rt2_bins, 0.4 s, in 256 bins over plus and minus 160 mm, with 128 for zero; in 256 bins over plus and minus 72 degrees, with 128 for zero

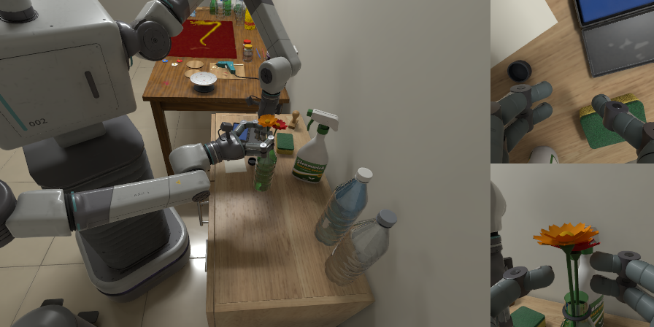R 449 411 238, 21 96 16, 98 -21 1, 30, tips 0 -24 129, 12 23 131, -12 23 131. L 323 533 87, 0 0 -100, -44 90 0, 38, tips 0 28 145, 12 -27 147, -12 -27 146. Camera 813 11 658, -52 46 -72, 61 79 7

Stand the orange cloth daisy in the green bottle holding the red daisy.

0 121 84 123 128 128 128 193 128 128 128 128 128 128 128 128 128 128 128 128 128 128 128 179 128 128 128 128 128 128 128 128 128
